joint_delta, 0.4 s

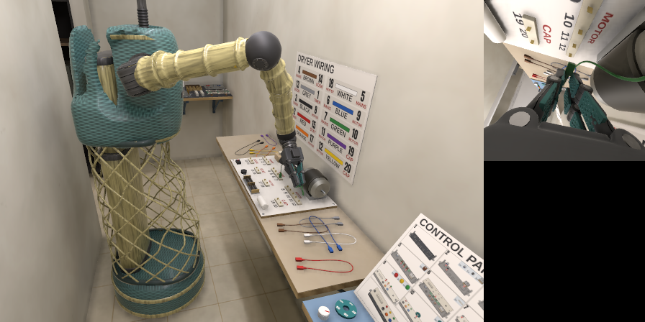R joints 110 26 32 107 71 83 -22, 720 -334 956, 19 -74 -65, 97 24 0, 11. Torso joints 795. Base. Camera 442 -1426 1589, 3 89 -45, 100 -2 3

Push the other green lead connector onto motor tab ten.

R475483500491493498521498 B500500500
